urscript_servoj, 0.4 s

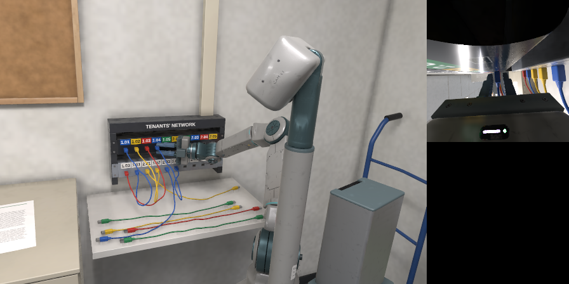R joints 53 46 50 94 84 49 -44, 720 -21 221, 67 74 2, 1 1 -100, 22. Torso joints 373. Base. Camera -416 627 660, 74 -61 -30, -62 -78 5
servoj([0.9294, 0.7946, 0.8702, 1.6470, 1.4657, 0.8469, -0.7691])
rq_move(205)
set_torso([0.373])
set_base([0.000, 0.000, 0.0000])

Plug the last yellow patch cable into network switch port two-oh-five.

servoj([1.0108, 0.6607, 0.8598, 1.7182, 1.4032, 0.8871, -0.6881])
set_base([0.000, 0.000, -0.0001])
